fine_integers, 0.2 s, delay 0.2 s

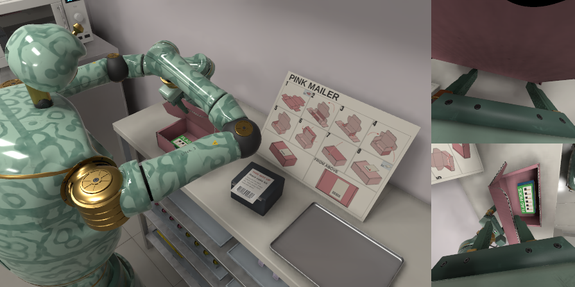R 474 -33 225, 46 9 -89, -89 4 -45, 47. L 563 38 59, -23 -17 -96, -1 98 -18, 105. Base. Camera -44 -702 775, 52 56 -65, 73 -68 0
47420,-3252,22538,-19057,19320,-3659,4719,56282,3809,5889,-155,-29001,2579,10540,0,0,0

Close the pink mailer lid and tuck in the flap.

46475,-4739,24393,-17511,20576,-3245,4553,58521,7111,8071,-1629,-30172,2031,7440,6,-13,1
